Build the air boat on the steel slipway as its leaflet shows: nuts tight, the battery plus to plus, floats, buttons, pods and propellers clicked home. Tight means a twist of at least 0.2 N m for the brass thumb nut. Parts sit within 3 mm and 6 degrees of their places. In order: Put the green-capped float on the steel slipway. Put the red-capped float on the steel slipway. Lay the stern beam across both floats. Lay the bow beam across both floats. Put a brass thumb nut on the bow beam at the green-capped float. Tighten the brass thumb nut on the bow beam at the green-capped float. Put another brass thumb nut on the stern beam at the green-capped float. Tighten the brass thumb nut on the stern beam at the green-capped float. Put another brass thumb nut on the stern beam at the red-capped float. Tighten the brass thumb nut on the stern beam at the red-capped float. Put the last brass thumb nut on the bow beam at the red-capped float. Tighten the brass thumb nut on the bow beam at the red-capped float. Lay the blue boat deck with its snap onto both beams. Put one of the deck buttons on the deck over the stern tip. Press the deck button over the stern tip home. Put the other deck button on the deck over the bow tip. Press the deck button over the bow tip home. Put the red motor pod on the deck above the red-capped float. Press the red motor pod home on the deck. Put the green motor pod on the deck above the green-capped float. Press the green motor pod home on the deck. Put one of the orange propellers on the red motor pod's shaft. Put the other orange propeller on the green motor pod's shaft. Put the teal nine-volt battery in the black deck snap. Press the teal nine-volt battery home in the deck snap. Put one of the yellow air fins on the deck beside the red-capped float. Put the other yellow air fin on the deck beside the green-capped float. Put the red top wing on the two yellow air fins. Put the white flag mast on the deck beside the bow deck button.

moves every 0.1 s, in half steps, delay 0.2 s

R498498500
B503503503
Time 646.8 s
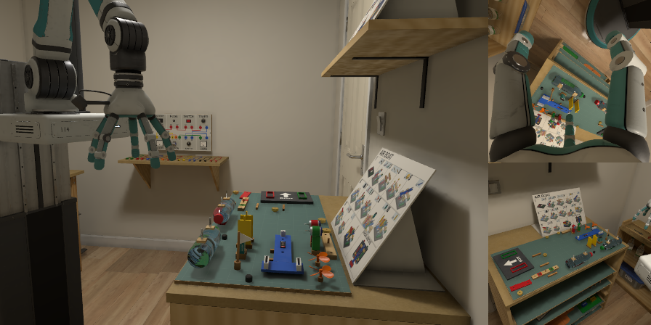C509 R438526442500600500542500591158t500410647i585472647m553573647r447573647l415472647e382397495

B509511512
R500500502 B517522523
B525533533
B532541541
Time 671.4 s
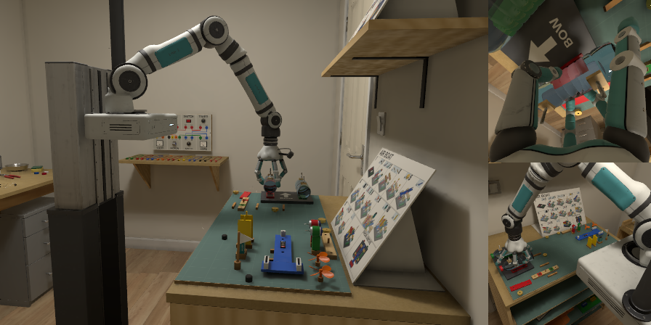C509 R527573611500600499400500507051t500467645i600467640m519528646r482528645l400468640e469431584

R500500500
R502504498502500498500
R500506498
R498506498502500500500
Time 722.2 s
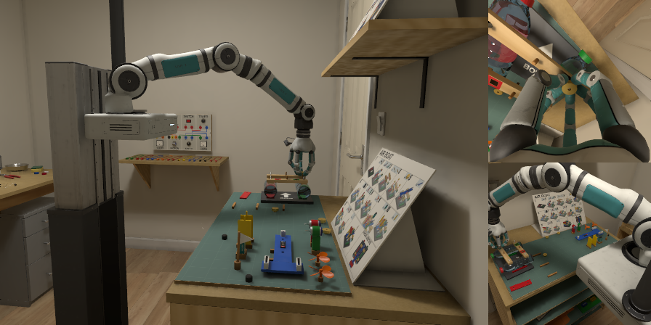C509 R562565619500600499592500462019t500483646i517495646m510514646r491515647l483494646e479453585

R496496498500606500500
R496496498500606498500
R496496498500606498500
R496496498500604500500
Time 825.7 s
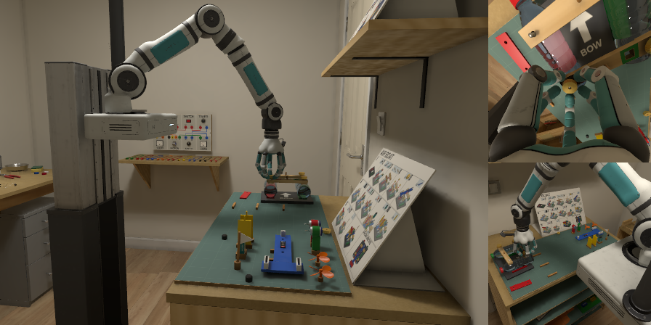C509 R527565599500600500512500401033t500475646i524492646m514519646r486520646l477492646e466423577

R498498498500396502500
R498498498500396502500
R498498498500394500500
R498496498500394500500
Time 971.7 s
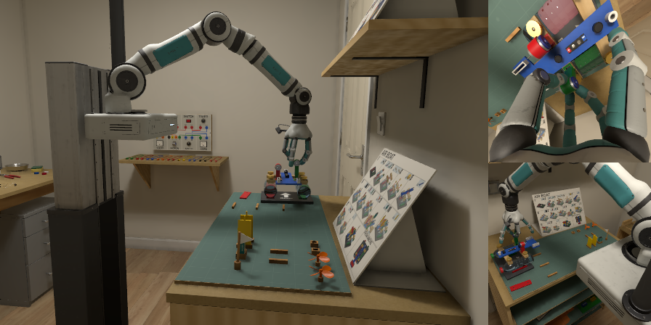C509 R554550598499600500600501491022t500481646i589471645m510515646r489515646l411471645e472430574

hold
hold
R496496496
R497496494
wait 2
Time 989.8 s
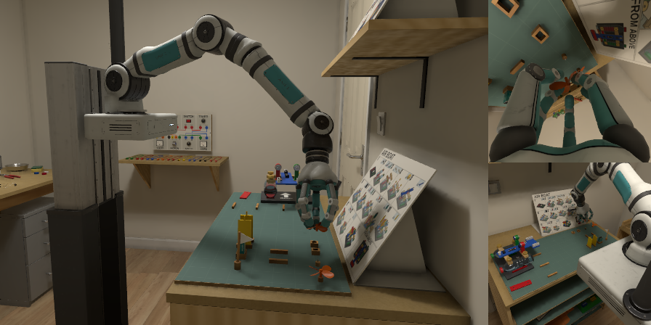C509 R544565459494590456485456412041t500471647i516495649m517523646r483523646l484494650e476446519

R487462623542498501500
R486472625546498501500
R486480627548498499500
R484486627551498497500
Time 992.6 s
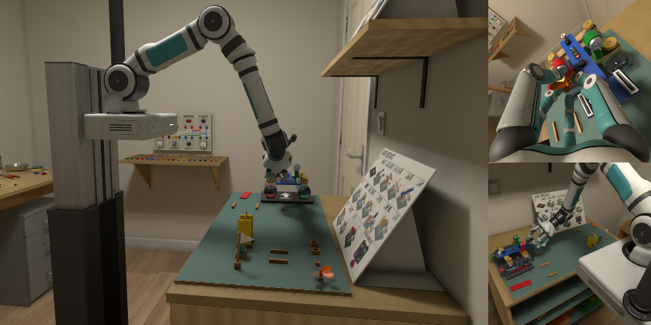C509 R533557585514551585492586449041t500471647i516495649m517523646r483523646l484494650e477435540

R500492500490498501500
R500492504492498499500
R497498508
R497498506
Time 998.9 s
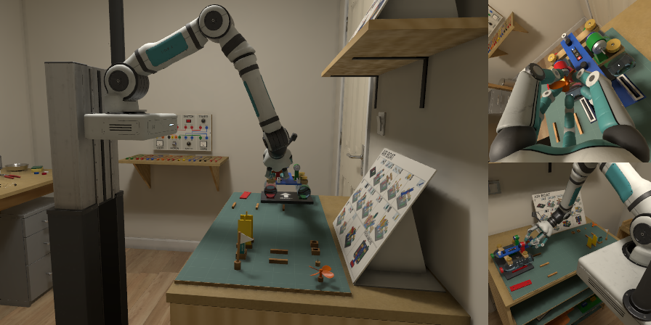C509 R533557588512554583492584446041t500471647i520493649m517523646r483523646l479492650e477433542

Ri504499500l496499500
Ri504499499l496499499
Ri504499499l496499499
Ri504499499l496499499
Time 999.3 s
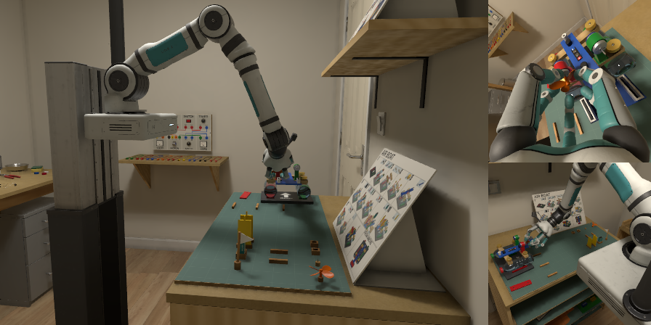C509 R533557588512554583492584446041t500471647i525492649m517523646r483523646l475491650e477433542

hold
R496496496i501500499l499500499
R496496481i499500498l501501498
R496494465500500498500i499500499
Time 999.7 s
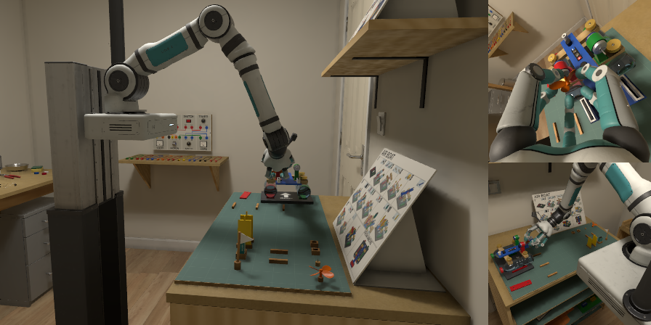C509 R533557588512554583492584446041t500471647i528491648m517523646r483523646l471490649e477433542

R498486464498500496500l501501499
R498480464495500491500
R500484440488498481500
R504492408481496470500
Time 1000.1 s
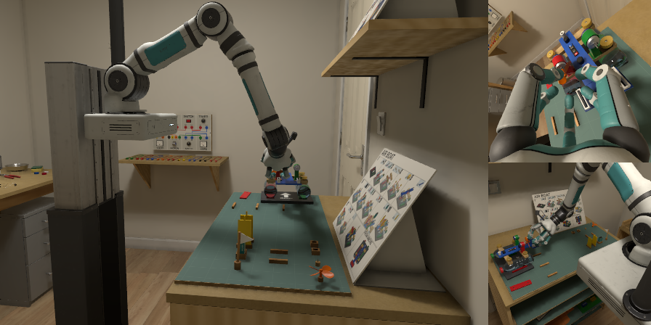C509 R533555581514555583494584446041t500471647i527491647m517523646r483523646l472491647e475432539

R504496386476494463500
R506496374472490461500
R506496372468488462500
R506496372466488464500
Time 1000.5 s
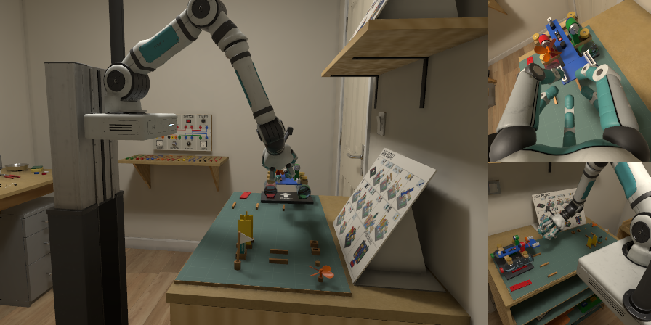C509 R534554561525562574515573434041t500471647i528491647m517523646r483523646l472491647e470427532

R506498374464486464500
R508498374461484466500
R508500374459482467500
R508500374457480469500
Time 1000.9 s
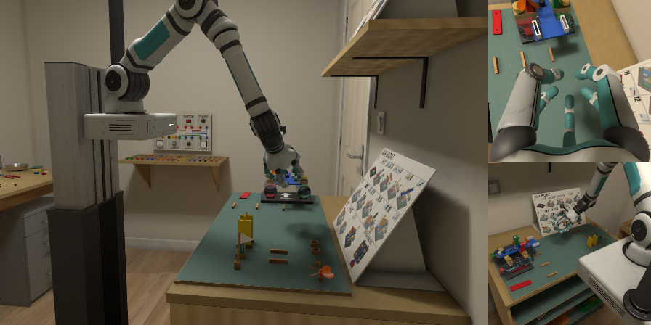C509 R536554532536571560539546421041t500471647i527491647m517523646r483523646l472491647e464424522

R506500374457480473500
R508500374456478475500
R508502374454476477500
R508504374452476479500
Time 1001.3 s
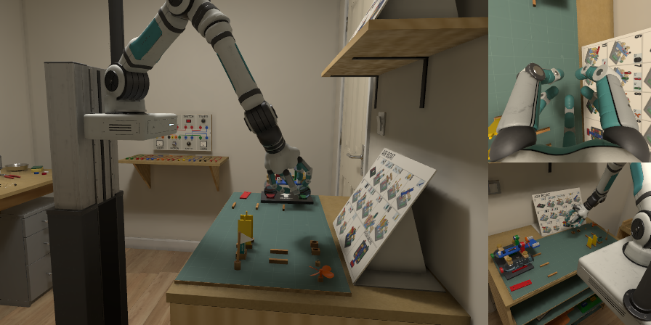C509 R538554503545579542558510419041t500471647i527491647m517523646r483523646l472491647e459424514

R508506374452476483500
R507508376451474485500
R507512376451472487500
R507516376451472491500
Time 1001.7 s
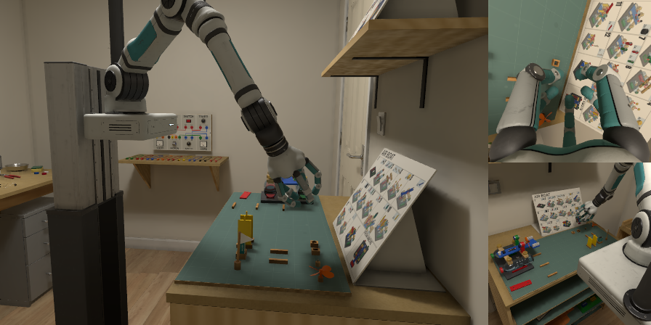C509 R540556475551583522572474435041t500471647i527491647m517523646r483523646l472491647e456427506

R509524380451472493500
R508532386452472495500
R507548402460476498500
R504558426470480501500
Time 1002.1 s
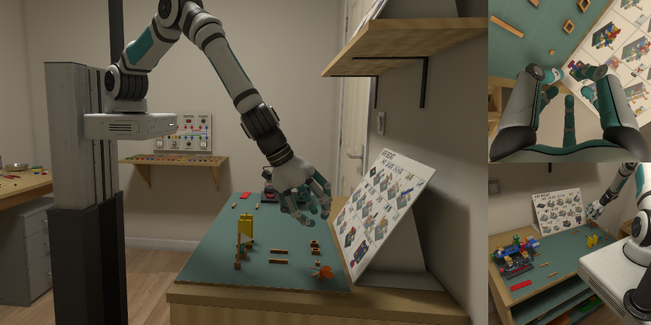C509 R542561447553585503580451466041t500471647i527491647m517523646r483523646l472491647e456435498

R502554460480488502500
R502540486490494503500
R500520500496496502500
R500504504
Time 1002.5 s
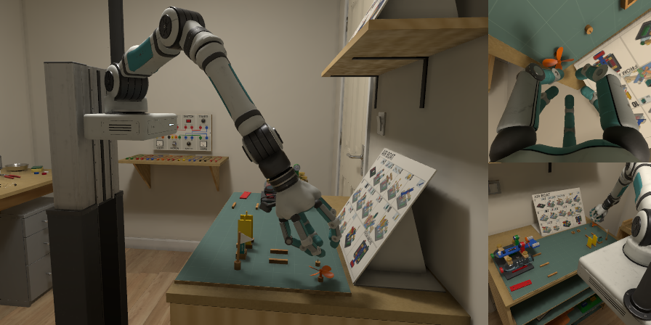C509 R542572433553585494584447487041t500471647i527491647m517523646r483523646l472491647e458449492

hold
hold
hold
hold
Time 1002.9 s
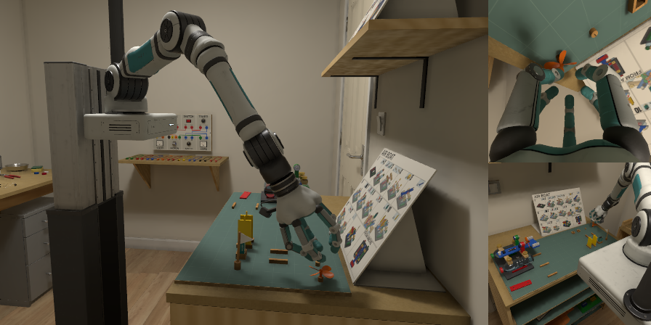C509 R542574433552585493584447489041t500471647i527491647m517523646r483523646l472491647e458451491

R498498504
R499498506
hold
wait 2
R496518502
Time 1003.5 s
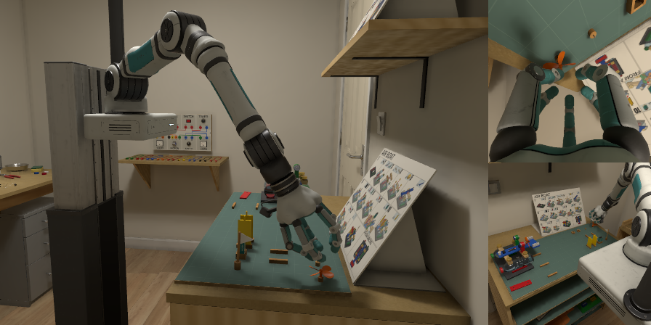C509 R543574433552585493584447489041t500471647i527491647m517523646r483523646l472491647e459451492

R496540500500502498500
R498542500
R498532500
R498524502
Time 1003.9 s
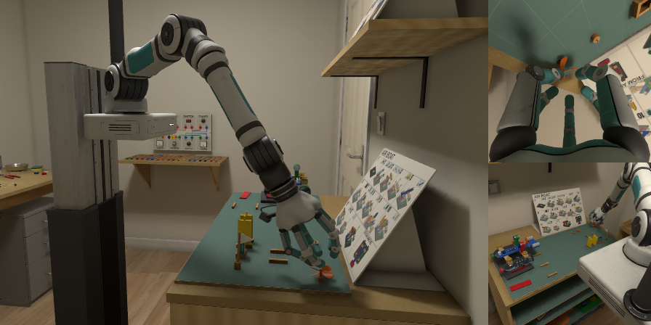C509 R542578433553585493584447489041t500471647i527491647m517523646r483523646l472491647e459454491

R498520504
R500508502
R498502502
hold
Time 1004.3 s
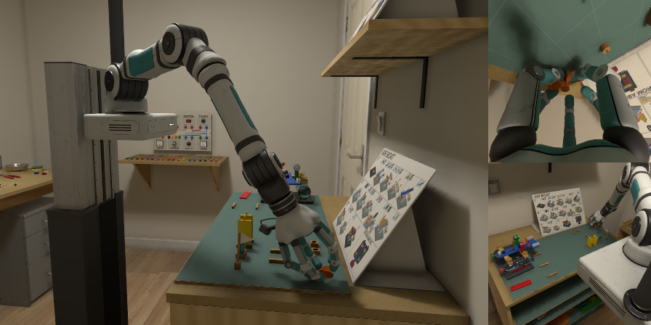C509 R542585433553585493584447488041t500471647i527491647m517523646r483523646l472491647e460459490

hold
Ri496501500l504501500
hold
hold
Ri496501500l504501500
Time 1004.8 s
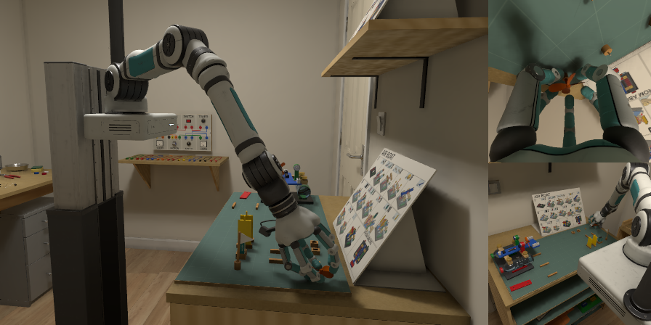C509 R542585433553585493584447488041t500471647i527491647m517523646r483523646l473492647e460460490

Ri496501500l504501500
Ri496501500l504501500
Ri496502500l504501500
Ri496502500l504501500
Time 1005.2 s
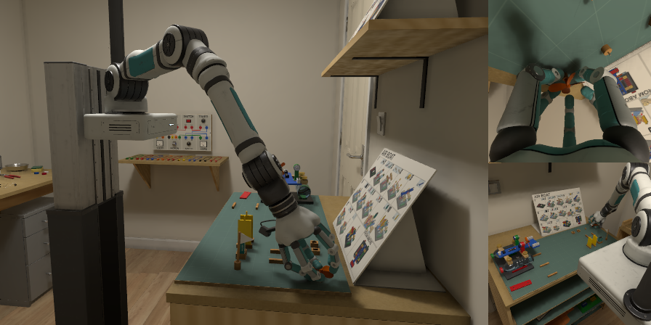C509 R542585433553585493584447488041t500471647i522492647m517523646r483523646l478493647e460460490

Rl504501500
Ri496501500l504501500
Ri496501500l504501500
Ri496501500l504501500
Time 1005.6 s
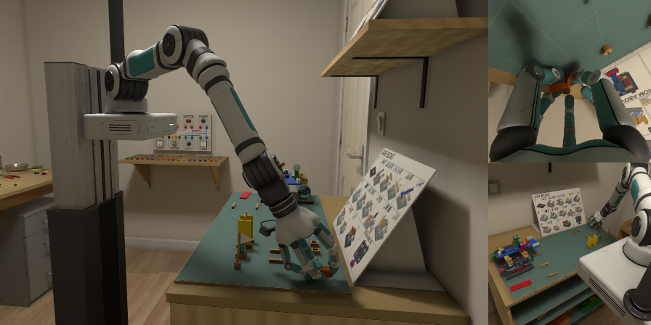C509 R542585433553585493584447488041t500471647i518494647m517523646r483523646l482494647e460460490

R498494502
R500484502i496500500l504501500
R500470502
R498456504502504498500
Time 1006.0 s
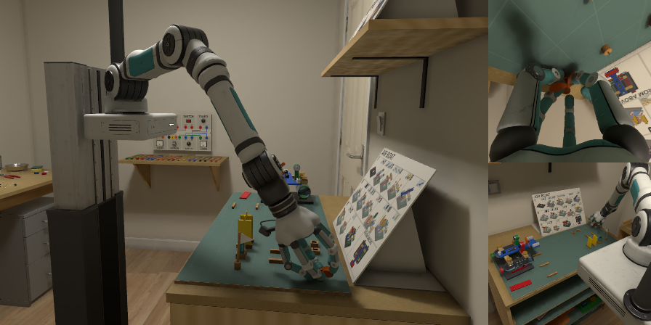C509 R542585433553585493584447488041t500471647i517495648m517523646r483523646l483494648e460460490

R497444510506508499500i494500498l505503498
R499424528514512498500
R502410555523516494500
R503414585533522495500
